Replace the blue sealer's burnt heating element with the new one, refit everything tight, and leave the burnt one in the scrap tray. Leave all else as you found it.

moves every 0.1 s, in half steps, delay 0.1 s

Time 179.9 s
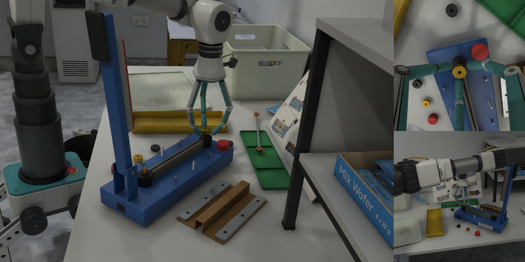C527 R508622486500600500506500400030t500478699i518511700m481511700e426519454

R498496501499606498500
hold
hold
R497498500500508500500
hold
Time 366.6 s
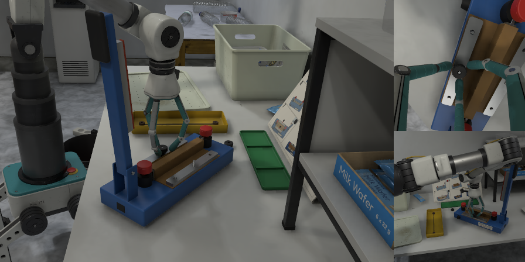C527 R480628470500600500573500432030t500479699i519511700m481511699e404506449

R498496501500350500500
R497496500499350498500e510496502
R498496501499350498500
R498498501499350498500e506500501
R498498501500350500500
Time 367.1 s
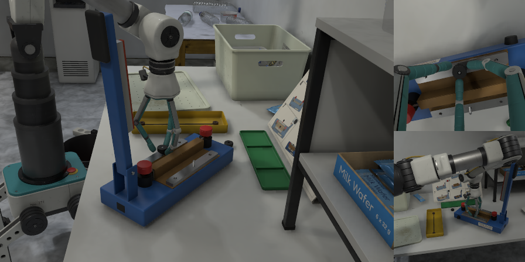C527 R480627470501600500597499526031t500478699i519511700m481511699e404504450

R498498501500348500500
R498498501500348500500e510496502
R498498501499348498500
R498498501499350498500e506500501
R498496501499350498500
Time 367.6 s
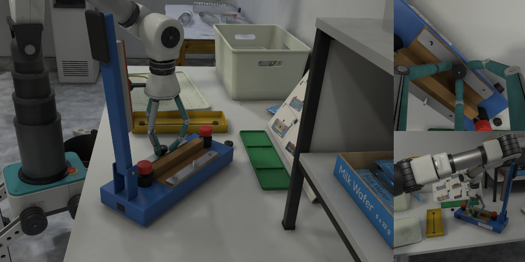C527 R480628470500600501529499596031t500478699i519511700m481511699e405503450

R498496501499350498500
R498496501499350498500e510496502
R497498503499350498500
R497498503499350498500e506502501
R497498503499350498500
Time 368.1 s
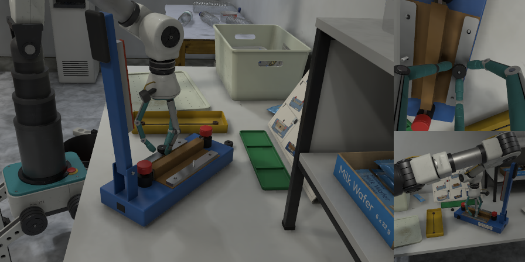C527 R480628470500600500434500575031t500478699i519511700m481511699e406502451

R498496501499350498500
R498498501500350500500e508500501
R498498501500356500500
R498498501500394500500
hold
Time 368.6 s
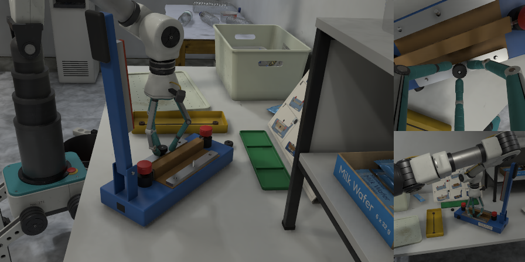C527 R480628470500600501401500485031t500478699i519511700m481511699e407501451

hold
R498496501500492500500
hold
hold
hold
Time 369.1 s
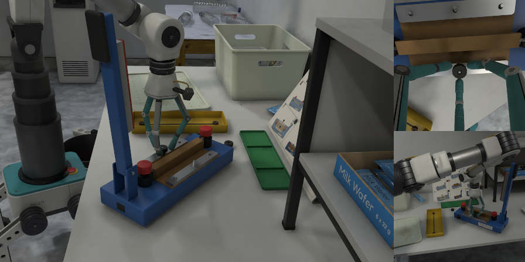C527 R480627470500600501405500467031t500478699i519511700m481511699e407500451

Rt500504500i495497499m504497500
hold
Rt500504500i495497500m504498500
Rt500504500i500501500m505498500
Rt500499500i499500500m501500500
Rt500504498i492496497m507496497
Rt500509497i486492495m512493495
Rm512493495
R498498501499524498500
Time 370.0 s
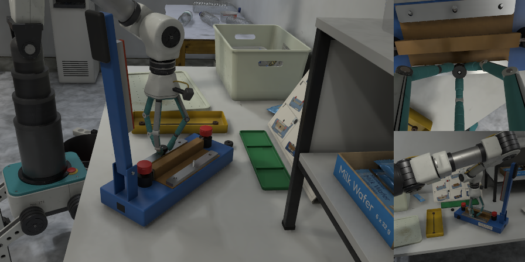C527 R480628470500600501405500468020t500484699i515508699m486508699e407500451

R496498501500564500500m512493496e499508498
R496498501500604500500i487493495m513492495
R497498500500630500500t500509497
R497498500500640500500i486493495e502510499
R498498501500644500500t500510497
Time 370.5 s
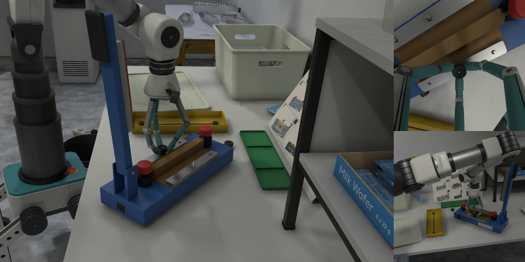C527 R480628470500600501402500520020t500483699i514508699m486508699e407501451

R498498501501644502500i486493495m514492495e500514497
R497498500501644502500
R497498503501644502500t500511497i485492495m515491494
R496498501500644500500t500512496i483492494m516490493e502508499
R497498503500644500500m517490493
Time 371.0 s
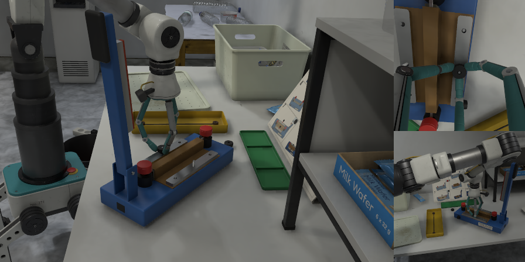C527 R480628470500600501461500592019t500484699i514508699m486508699e406502450

R497498503500644500500e497514497
R497498503501646502500i484491494
R497498503501646502500
R497498503501646502500e500512497
R497498503501644502500
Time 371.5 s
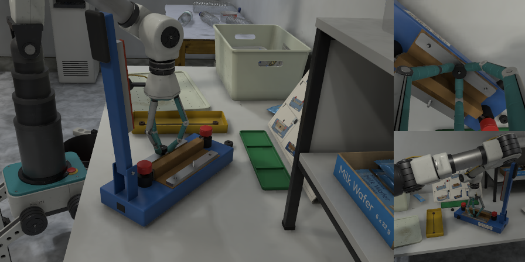C527 R480628470500600500555499584019t500484698i514508699m486508699e405503450

R497498503500644500500
R497498503500644500500e502512499
R497496503500644500500
R497496503501644502500
R498498501501644502500e497510497
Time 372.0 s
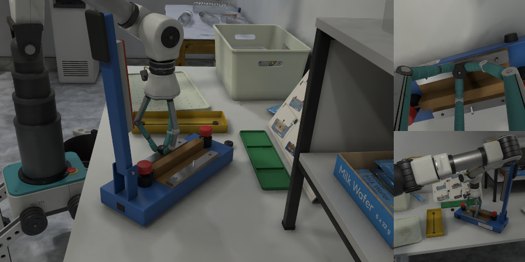C527 R480628470500600500600500502019t500484698i514509699m486508699e404505450

R498498501500644500500
R498498501500644500500e497514497
R497498503500644500500
R498498501500646500500
R498498501500646500500e502512499
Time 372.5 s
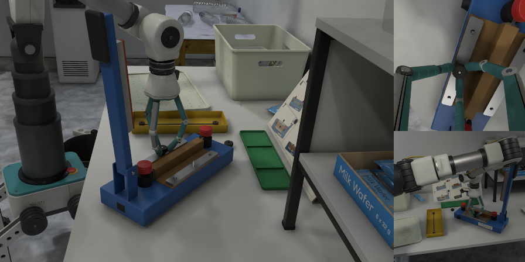C527 R480628470500600500558500419019t500484698i514508699m487508699e404506449

R498498501500646500500
R498496501500644500500e495514497
R498496501500620500500i481493494
R498496501500580500500m514488494
Ri480495493m513487494
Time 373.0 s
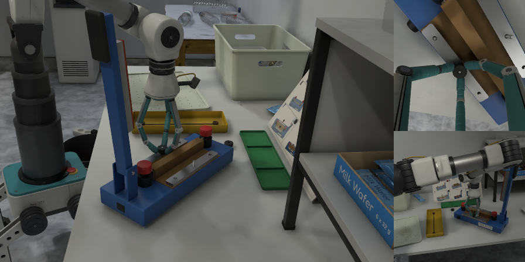C527 R480628470500600500470500405020t500484698i516506699m488510699e403508449

hold
Ri479496493m513484494
hold
Rt500509497i484497495m510489495
Rt500503499i495498498m504497498
R498498501500498500500t500499500i501499500m500501500
R498498501500492500500t500499500i502500500m499501500
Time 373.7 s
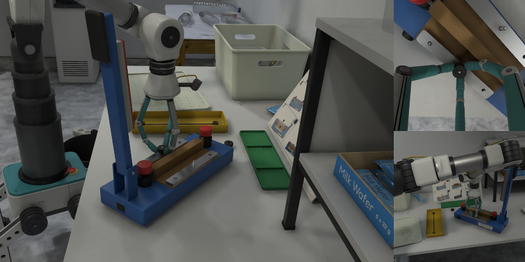C527 R480628470500600500460500409021t500483698i516507699m487510699e403508449

R498498501500480500500t500498500m499501500
R498498501500444500500t500498500i502501500m498501500
R498496501500408500500t500498500i502501500m498501500e506500501
R498496501499380498500i502502500m497501500
R498496501500366497500i501502500m497500500
